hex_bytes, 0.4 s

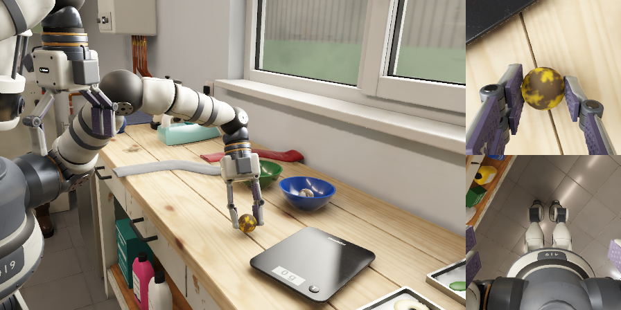R -250 178 588, 0 100 0, -41 0 -91, 120. L 44 401 772, 15 88 -45, -97 4 -24, 40. Camera 439, 1 31 95, 100 -3 0

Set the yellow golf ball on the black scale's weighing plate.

800800800800800800000AF06197308DC7E2692BE5
